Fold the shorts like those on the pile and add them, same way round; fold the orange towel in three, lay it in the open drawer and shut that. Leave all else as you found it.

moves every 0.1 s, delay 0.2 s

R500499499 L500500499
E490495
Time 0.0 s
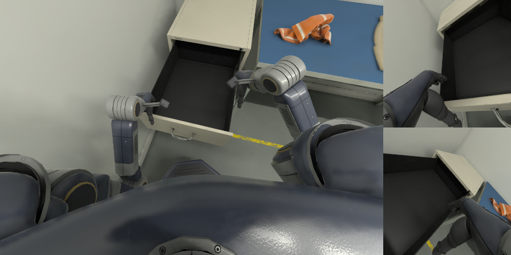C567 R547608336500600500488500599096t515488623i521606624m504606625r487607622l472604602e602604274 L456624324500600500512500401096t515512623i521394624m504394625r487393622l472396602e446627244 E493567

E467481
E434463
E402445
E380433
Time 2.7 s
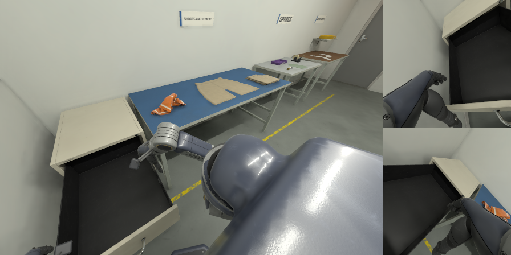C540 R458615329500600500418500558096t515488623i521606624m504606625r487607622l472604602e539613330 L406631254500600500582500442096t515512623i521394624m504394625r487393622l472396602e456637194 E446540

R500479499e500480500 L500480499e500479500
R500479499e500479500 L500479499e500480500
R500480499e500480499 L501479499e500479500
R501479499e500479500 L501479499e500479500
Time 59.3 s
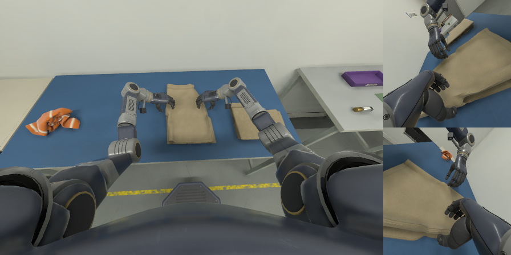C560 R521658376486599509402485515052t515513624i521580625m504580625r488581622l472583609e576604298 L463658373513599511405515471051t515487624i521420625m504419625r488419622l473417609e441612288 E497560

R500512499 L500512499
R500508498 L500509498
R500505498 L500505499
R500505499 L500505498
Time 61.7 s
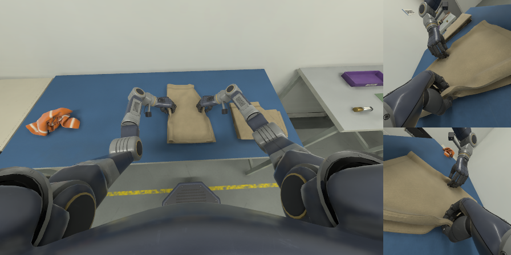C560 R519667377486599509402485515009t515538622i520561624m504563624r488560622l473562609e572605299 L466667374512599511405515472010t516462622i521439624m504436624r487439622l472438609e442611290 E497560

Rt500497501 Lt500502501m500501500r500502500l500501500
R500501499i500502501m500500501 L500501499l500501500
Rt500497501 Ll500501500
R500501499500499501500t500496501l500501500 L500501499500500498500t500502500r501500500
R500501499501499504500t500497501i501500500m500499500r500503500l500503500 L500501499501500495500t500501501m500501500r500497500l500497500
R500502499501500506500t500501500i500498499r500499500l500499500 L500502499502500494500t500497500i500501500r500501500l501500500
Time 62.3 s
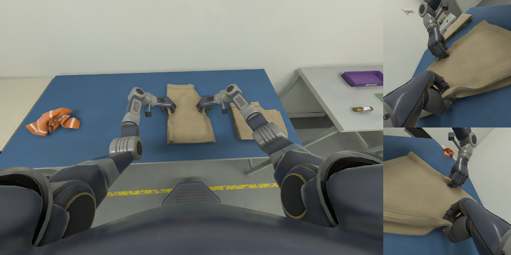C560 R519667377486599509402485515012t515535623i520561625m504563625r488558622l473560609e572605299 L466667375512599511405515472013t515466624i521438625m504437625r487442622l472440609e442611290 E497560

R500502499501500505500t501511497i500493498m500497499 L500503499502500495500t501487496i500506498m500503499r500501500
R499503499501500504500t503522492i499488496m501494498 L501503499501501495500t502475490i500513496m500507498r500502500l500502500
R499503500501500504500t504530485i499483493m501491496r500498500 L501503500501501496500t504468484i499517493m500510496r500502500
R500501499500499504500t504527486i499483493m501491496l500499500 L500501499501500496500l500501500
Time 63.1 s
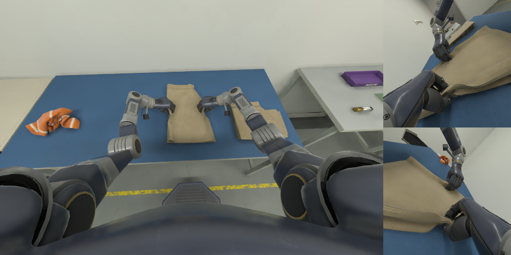C560 R519668377473596510405472513002t515542621i519558624m505559624r487557622l472558609e570606299 L466668375525596515408528474002t515457622i520441624m504439625r488443622l473441609e441611290 E497560

Rt504527485m500490496l500499500 Lt504473485m500510496l500501500
Rt504528485i498480492r500497499l500498500 Li498519493
Rm500490496
Rt504529485r500497500 Lt504472485m501511496l500501500
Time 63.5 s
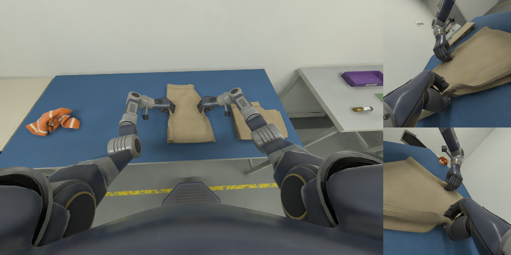C560 R519668377472595511405470513002t516542622i522558625m504559625r487556622l472556609e570606299 L466668375526595515408529474001t515457622i521441625m504440625r488444622l472443609e441610291 E497560

Rm500489496 Lr500502500
Rt504530484i498480491r501497500l500499500 Li500520492l500501500
Ri498479491r501497499 L500501499t505471484
Rm501489495 Lm500511495l500501500
Rr500497499
Rl500499500 Lr500502499
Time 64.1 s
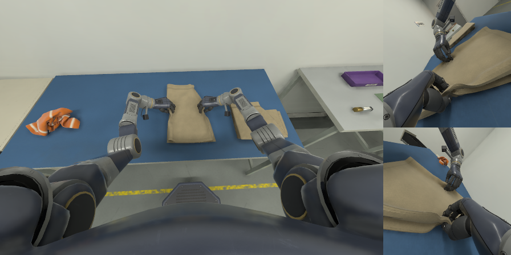C560 R518667377472595511405470513001t517542622i526557625m503558625r488554622l472554609e570606299 L466668375526595515408529474001t515457622i521441625m504440625r487445622l472444609e441610291 E497560

R500500498 L500500499
R501497498 L499497498
R501494498m501489495 L499493498
R502490499e506497501 L499490498
R502488499e507496502 L499488499
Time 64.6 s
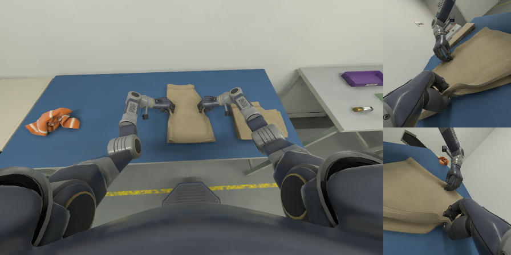C560 R519667376472595511405471513001t517542622i525557625m504558625r487553622l472553609e571606298 L466667374526595515408529474001t515457622i521441625m503440625r487446622l472445609e441611290 E497560

R502487499t503530484 L498487499
R502488499 L498488499i498521491
R502490499 L498490499
R501493499t503531483i495479491 L498493499
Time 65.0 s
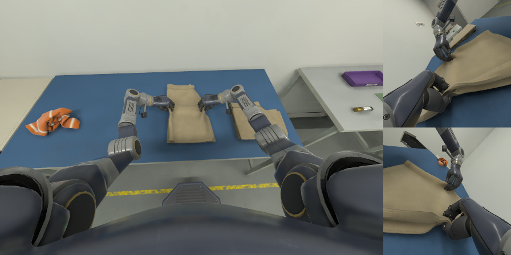C560 R519662377472595511405471513001t517542622i525557625m504559626r487553622l472553609e574606298 L466662374526595515408529474001t515456622i521441625m503440625r487446622l472445609e441611289 E497560

Rm500488495 Lm502512495
hold
Ri502477490r500498500
Rl500499500
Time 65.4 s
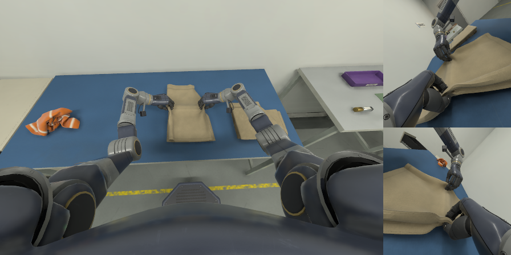C560 R519660376472595511405471513000t513543622i517559626m503558626r487552622l472553609e575606297 L465660374526595515408529474001t513456622i517440625m503440626r487446622l472445609e441612289 E497560

Ri502476490m502488494
hold
hold
Rt505531483
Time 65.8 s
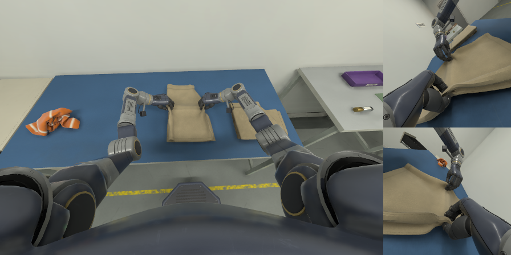C560 R519660377472595511405471513000t515543622i521558626m503558626r487551622l472552609e575606297 L465660374526595515408529474001t513456622i517440625m504440626r487446622l472445609e441612289 E497560

hold
R501495499500500500500 L499496499
R502490499500500501500r500498499 L499490499501500499500
R502486499500500502500 L499486499501500497500
R501484499501500503500 L499484499501500497500
R501483499501500503500 L498483498501500497500
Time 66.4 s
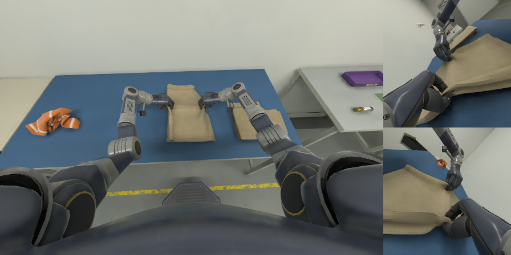C560 R519658376471595511405470512000t515543623i520558626m503558626r487551622l472552609e575605297 L465658374527595515408530474001t513456622i517440625m504440626r487446622l472445609e441612289 E497560

R501481499501500503500 L498481498501500497500
R502479499501500503500 L499480498501500497500
R502478499500500504500m501487494 L499479498501500496500
R501477499500500504500 L498478498501500496500
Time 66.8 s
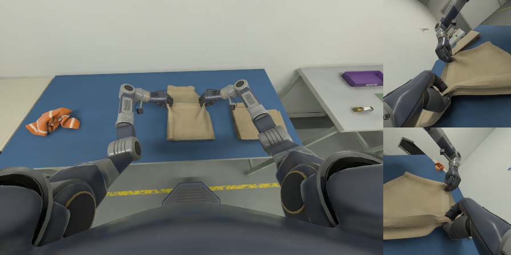C560 R519651376467594512407466512000t515543623i520559626m503558626r487551622l472552609e577606296 L465651374531594516410534475001t513456622i517440625m504440626r487446622l472445609e440612288 E497560

R501477499501500504500 L498476498501500496500
R501476499501500504500 L499476498501500496500
R501475499501499505500 L499475498502500495500
R501474498501499504500l501499500e506495502 L499474497502500496500
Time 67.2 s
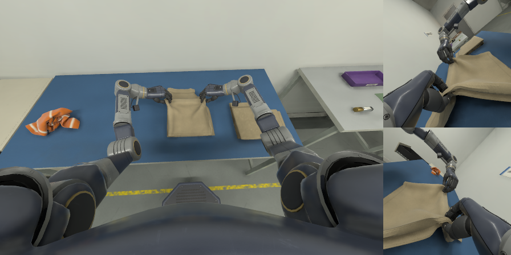C560 R520642376462592512409460512000t514543622i519559626m502558626r487550622l472552609e579605295 L465642374536592517411540476001t513456622i517440625m504440626r487446622l472445609e440612288 E497560

R501474498501500503500e507495502 L499475497501500497500
R501475498501500502500e505495502 L500475496501500498500
R501474497501500502500e504496502 L499474496502500498500
R501474496501500502500e505496501 L499474495
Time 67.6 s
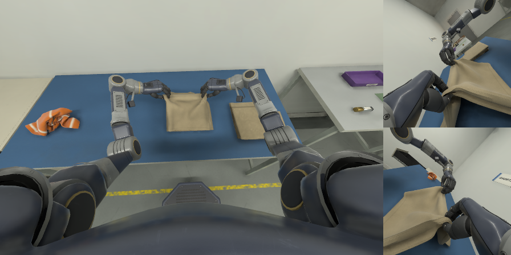C560 R520633376457589513411456510000t514543622i519559626m502558626r487550622l472552609e581604295 L465633373541589519414545477001t513456622i517440625m504440626r487447621l472445609e440612289 E497560

R501474495502500501500 L500474495501500499500
R500474494 L500474494501500499500
R501475493501500501500 L500474494502500499500
R501475493501500502500 L499474493502500499500
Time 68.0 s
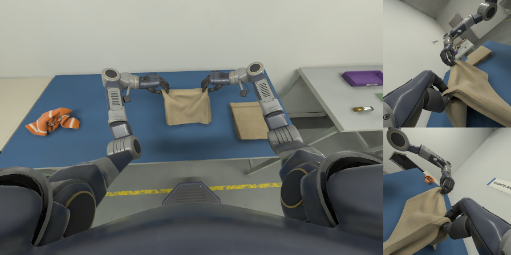C560 R520620375454588515412453509000t514543622i519559626m502558626r487550622l473551609e583603295 L465621372543588521415547478001t513456622i517440625m504440626r487447621l472445609e440611289 E497560

R501475493501500502500 L499475493501500499500
R501476492501500501500 L499476492501500499500
R501477492502500501500 L500477492501500499500
R501478492 L500478492501501499500
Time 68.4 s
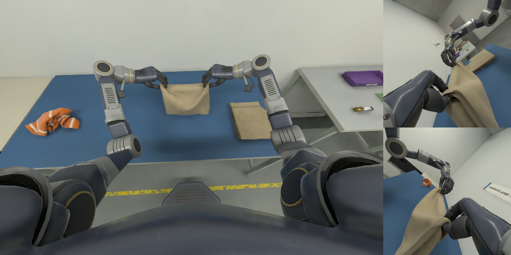C560 R520610373453587516413451509000t514543622i519559626m502558626r487550621l473551609e585602295 L465610370544587523415549479001t513456622i517440625m504440626r487447621l472445609e440610290 E497560

R501478492501499501500e506493502 L499479492502501499500
R500480492501499501500 L499480493502500499500
R500481492501500501500 L499481493
R501482492 L500482493501500499500l500501500
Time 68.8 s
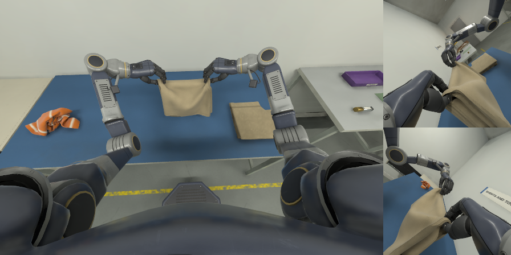C560 R520600370452586518414450507000t514543622i519559626m502558626r487550621l473551609e587600295 L466600367546586525416550481001t513456622i517440625m504440626r487447621l472445609e440609291 E497560

R501483493501500501500 L499483493
R501485493 L499485493500500499500
R501487494501500501500 L499487494501500499500
R500491495i500475489 L500491495
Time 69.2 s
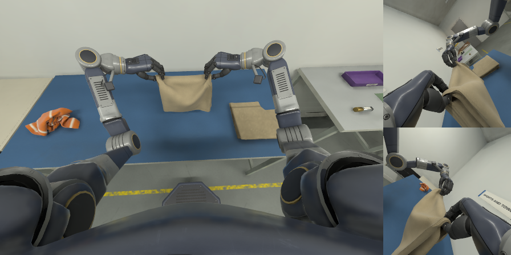C560 R520593367451585519414449507000t514543622i519559626m502558626r487550621l473551609e589599295 L466593364546585526416552481001t513456622i517440625m504440626r487447621l472445609e440608293 E497560

hold
hold
hold
L499499499
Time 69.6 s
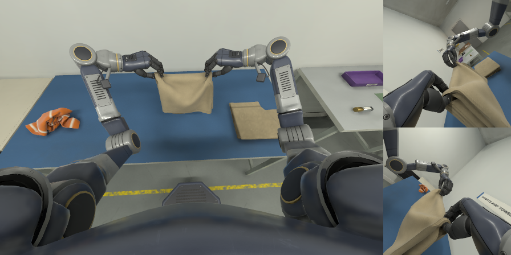C560 R520589366450584520415448506000t515543622i521558626m502558626r487550621l473551609e589599295 L466589363547584527417552482001t513456622i517440625m504440626r487447621l472446609e440608293 E497560

hold
hold
hold
hold
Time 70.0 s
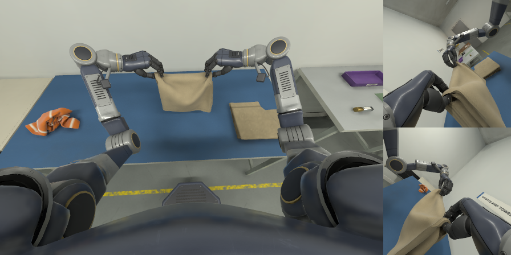C560 R520589366450584520415448506000t515543623i521558626m502558626r487550621l473551609e589599295 L466589363547584527417552482001t513456622i517440625m504440626r487447621l472446609e440608293 E497560

hold
hold
hold
hold
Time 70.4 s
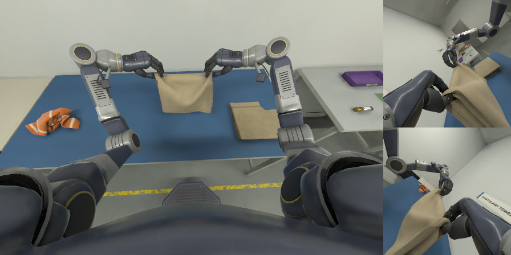C560 R520589366450584520415448506000t515543623i521558626m502558626r487550621l473551609e589599295 L466589363547584527417552482001t513456622i517440625m504440626r487447621l472446609e440608293 E497560

hold
hold
hold
hold
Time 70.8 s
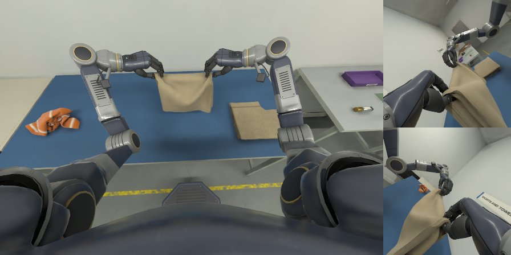C560 R520589366450584520415448506000t515543623i521558626m502558626r487550621l473551609e589599295 L466589363547584527417552482001t513456622i517440625m504440626r487447621l472446609e440608293 E497560

B501495500
B502487500
B502478500
B503469500
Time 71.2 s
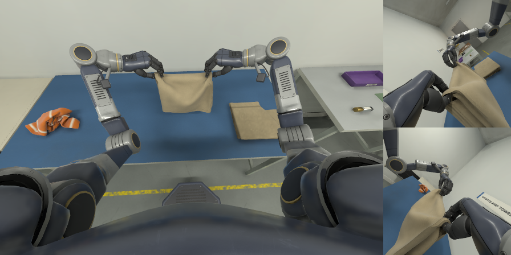C560 R521589366450584520415448506000t515543623i521558626m502558626r487550621l473551609e590599295 L466589363547584527417553482001t513456622i517440625m504440626r487447621l472446609e440608293 E497560

R506499499 B505460500
B506453500
B506448500
B507443500
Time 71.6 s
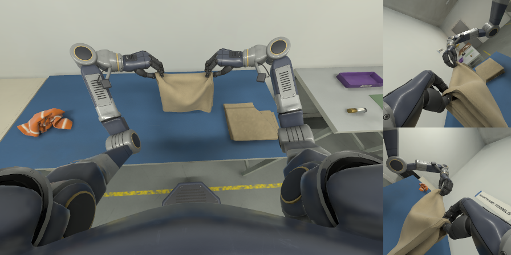C560 R521589366450584520415448506000t515543623i521558626m502558626r487550621l473551609e590599295 L466589363547584527417553482001t513456622i517440625m504440626r487447621l472446609e441608294 E497560

B508439500
B508436500
B507434500
B507434500
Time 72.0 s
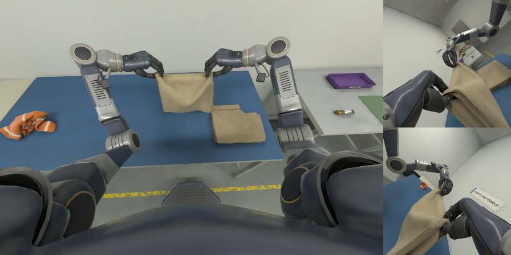C560 R521589366450584520415448506000t515543623i521558626m502558626r487550621l473551609e590599295 L466589363547584527417553482001t513456622i517440625m504440626r487447621l472446609e440608293 E497560

B508436500
B508439500
B507443500
B506448500
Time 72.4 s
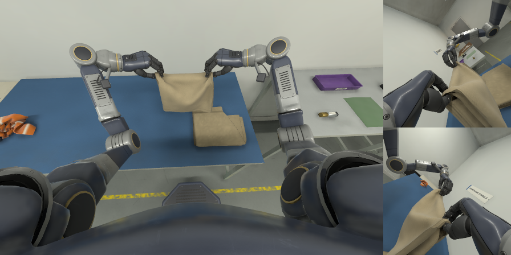C560 R520589366450584520415448506000t515543623i521558626m502558626r487550621l473551609e589599295 L465589363547584527417552482001t513456622i517440625m504440626r487447621l472446609e439608293 E497560

B505454500
B505461500
B504469500
B503478500
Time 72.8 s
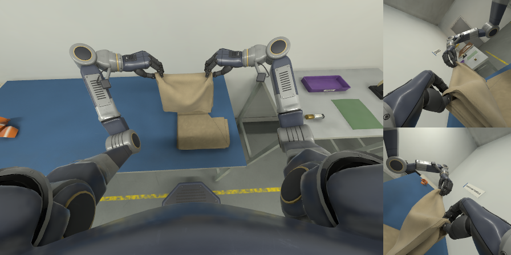C560 R520590366450584520415448506000t515543623i521558626m502558626r487550621l473551609e588599295 L465589363547584527417552482001t513456622i517440625m504440626r487447621l472446609e439608293 E497560

B501487500
hold
hold
hold
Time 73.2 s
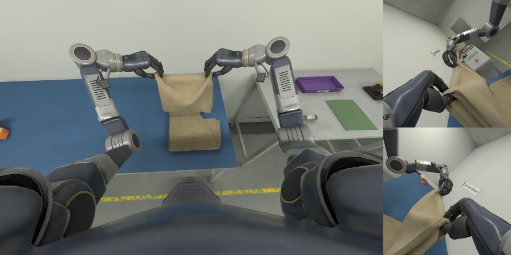C560 R520590366450584520415448506000t515543623i521558626m502558626r487550621l473551609e588599295 L465589363547584527417552482001t513456622i517440625m504440626r487447621l472446609e439608293 E497560

hold
hold
hold
hold
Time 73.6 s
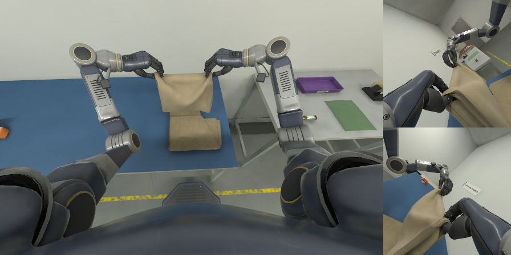C560 R521589366450584520415448506000t515543623i521558626m502558626r487550621l473551609e590599295 L466589363547584527417553482001t513456622i517440625m504440626r487447621l472446609e440608293 E497560

hold
hold
hold
R502499504 L502499504
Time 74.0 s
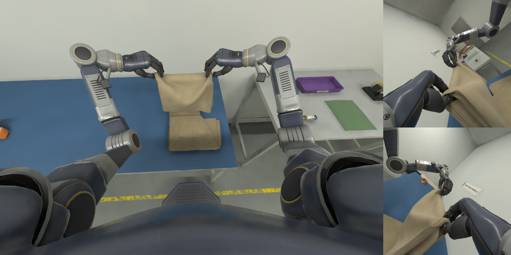C560 R521589366450584520415448506000t515543623i521558626m502558626r487550621l473551609e589599295 L466589363547584527417552482001t513456622i517440625m504440626r487447621l472446609e440608293 E497560

R505499509 L504499509
R508499512501499501500 L504499512501501499500
R508499514 L504499514
R509499516501500501500 L504499516502500499500
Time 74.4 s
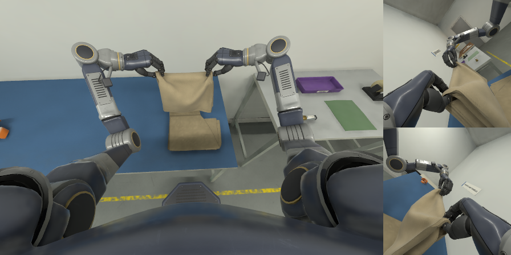C560 R521589368450584520415448506000t515543623i521558626m502558626r487550621l473551609e589598296 L467589365547584527417553482001t513456622i517440625m504440626r487447621l472446609e440607294 E497560

R510498517502500501500 L505499517
R511498517 L505498517502500500500
R511498518502500500500 L504498517
R510498517501499501500 L504498517501500499500
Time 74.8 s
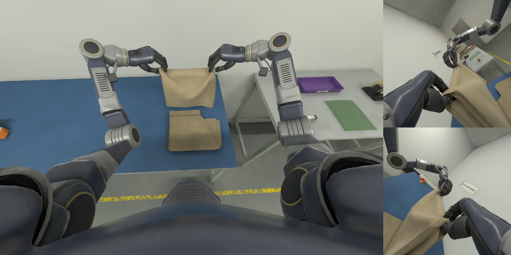C560 R525590375448583520416446504000t515543622i521558626m502558626r487550621l473551609e588594300 L469590372549583527417554484001t513456622i517440625m504440626r487447621l472446609e440603297 E497560

R510498515501499501500 L503498516501500499500
R510498513 L502499513502500499500
R508499510 L501498509
R506498505 L499498504
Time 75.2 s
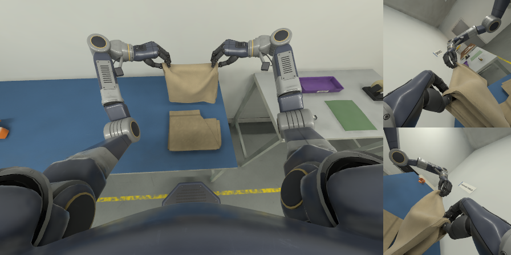C560 R529589383446582521417445502000t515543622i521559627m502558626r487550621l473551609e586589305 L472589380550582528418555485001t513456622i517440625m504439626r487447621l472446609e441598301 E497560

hold
R502498499
hold
hold
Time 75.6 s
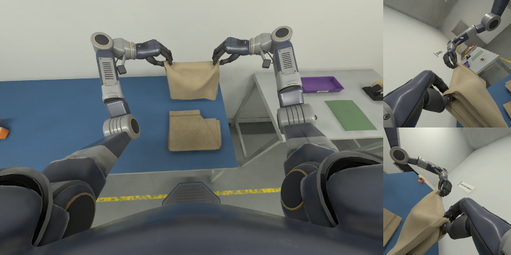C560 R530589386446582521417445502000t515544622i521559627m502558626r487550621l473551609e585586306 L473590383551581529418556486001t513456622i517440625m504439626r487447621l472446609e441597303 E497560

hold
hold
hold
hold
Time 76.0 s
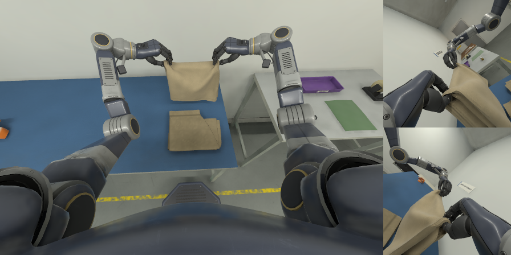C560 R530589387446582521417445502000t515544622i522559627m502558626r487550621l473551609e585586307 L473589383551581529418556486001t513456622i517440625m504439626r487447621l472446609e441597303 E497560

hold
hold
hold
hold
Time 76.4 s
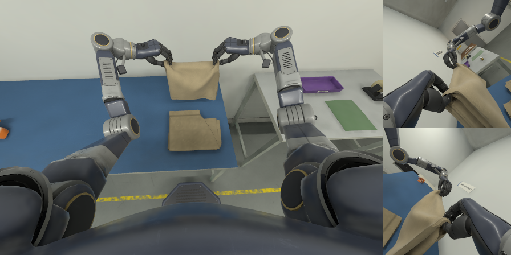C560 R530589387446582521417445502000t515544622i522559627m502558626r487550621l473551609e585586307 L473589383550581529418556486001t513456622i517440625m504439626r487447621l472446609e441597303 E497560

hold
hold
hold
hold
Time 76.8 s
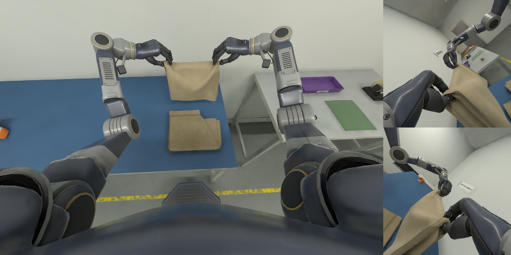C560 R530589387446582521417445502000t515544622i522559627m502558626r487550621l473551609e585586307 L473589383550581529418556486001t513456622i517440625m504439626r487447621l472446609e441597303 E497560

hold
hold
hold
hold
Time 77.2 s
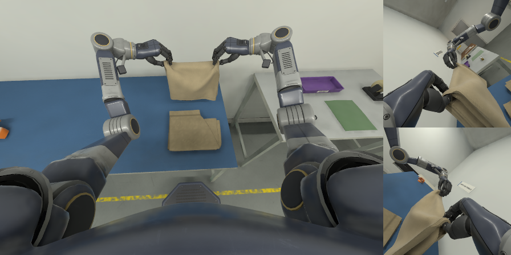C560 R530589387446582521417445502000t515544622i522559627m502558626r487550621l473551609e585586307 L473589383550581529418556486001t513456622i517440625m504439626r487447621l472446609e441597303 E497560

hold
hold
hold
hold
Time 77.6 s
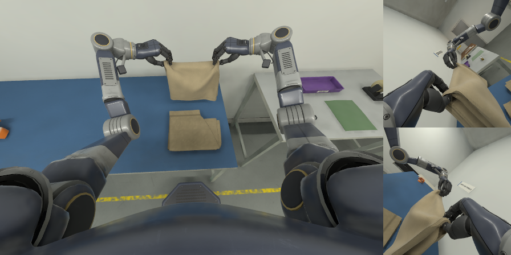C560 R530589387446582521417445502000t515544622i522559627m502558626r487550621l473551609e585586307 L473589383550581529418556486001t513456622i517440625m504439626r487447621l472446609e441597303 E497560

hold
hold
hold
hold
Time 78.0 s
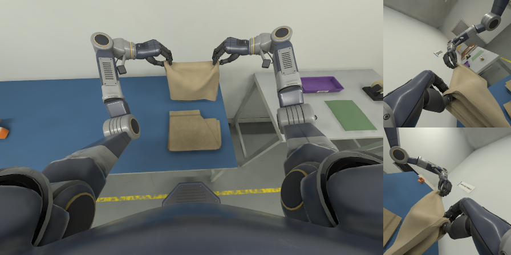C560 R530589387446582521417445502000t515544622i522559627m502558626r487550621l473551609e585586307 L473589383550581529418556486001t513456622i517440625m504439626r487447621l472446609e441597303 E497560

hold
hold
hold
hold
